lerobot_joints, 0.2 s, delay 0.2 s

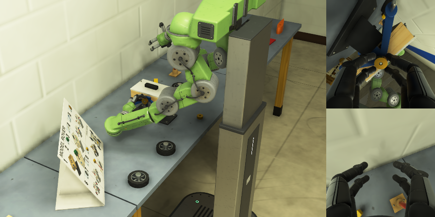R joints 29 -13 57 66 26 -71 102, 614 -470 185, 71 -29 -64, -38 -93 0, 57, tips 18 -36 146, 18 36 147, -18 37 147, -18 -37 146. L joints 16 -32 79 16 130 -131 151, 382 32 127, 0 -100 -1, 65 -1 76, 21, tips 19 18 146, 18 -18 147, -18 -18 146, -18 18 146. Torso joints 744. Base. Camera -684 1652 1293, 43 -73 -53, -86 -51 0
{"right_j1.pos": 29.4, "right_j2.pos": -12.6, "right_j3.pos": 57.2, "right_j4.pos": 66.0, "right_j5.pos": 26.2, "right_j6.pos": -71.3, "right_j7.pos": 101.8, "right_grip.pos": 45, "right_thumb_x.pos": 18.4, "right_thumb_y.pos": -36.5, "right_thumb_z.pos": 146.2, "right_index_x.pos": 18.4, "right_index_y.pos": 36.4, "right_index_z.pos": 146.8, "right_middle_x.pos": -18.4, "right_middle_y.pos": 37.2, "right_middle_z.pos": 147.0, "right_ring_x.pos": -18.4, "right_ring_y.pos": -36.6, "right_ring_z.pos": 146.2, "left_j1.pos": 16.0, "left_j2.pos": -32.5, "left_j3.pos": 79.4, "left_j4.pos": 16.2, "left_j5.pos": 130.1, "left_j6.pos": -131.3, "left_j7.pos": 150.6, "left_grip.pos": 16, "left_thumb_x.pos": 18.6, "left_thumb_y.pos": 18.2, "left_thumb_z.pos": 146.5, "left_index_x.pos": 18.4, "left_index_y.pos": -18.4, "left_index_z.pos": 146.5, "left_middle_x.pos": -18.4, "left_middle_y.pos": -18.1, "left_middle_z.pos": 146.2, "left_ring_x.pos": -18.4, "left_ring_y.pos": 17.9, "left_ring_z.pos": 146.1, "t1.pos": 744.4, "forward.pos": 0.0, "left.pos": 0.0, "turn_left.pos": 0.0}

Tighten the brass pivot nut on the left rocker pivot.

{"right_j1.pos": 29.4, "right_j2.pos": -12.6, "right_j3.pos": 57.2, "right_j4.pos": 66.0, "right_j5.pos": 26.2, "right_j6.pos": -71.3, "right_j7.pos": 101.8, "right_grip.pos": 45, "right_thumb_x.pos": 18.4, "right_thumb_y.pos": -36.1, "right_thumb_z.pos": 146.3, "right_index_x.pos": 18.4, "right_index_y.pos": 36.4, "right_index_z.pos": 146.9, "right_middle_x.pos": -18.4, "right_middle_y.pos": 37.2, "right_middle_z.pos": 147.0, "right_ring_x.pos": -18.4, "right_ring_y.pos": -36.1, "right_ring_z.pos": 146.3, "left_j1.pos": 16.0, "left_j2.pos": -32.3, "left_j3.pos": 78.1, "left_j4.pos": 18.1, "left_j5.pos": 130.6, "left_j6.pos": -131.5, "left_j7.pos": 144.1, "left_grip.pos": 5, "left_thumb_x.pos": 18.6, "left_thumb_y.pos": 11.2, "left_thumb_z.pos": 146.5, "left_index_x.pos": 18.4, "left_index_y.pos": -11.1, "left_index_z.pos": 146.6, "left_middle_x.pos": -18.4, "left_middle_y.pos": -12.0, "left_middle_z.pos": 146.2, "left_ring_x.pos": -18.4, "left_ring_y.pos": 11.7, "left_ring_z.pos": 146.1, "t1.pos": 744.4, "forward.pos": 0.1, "left.pos": 0.1, "turn_left.pos": 0.0}
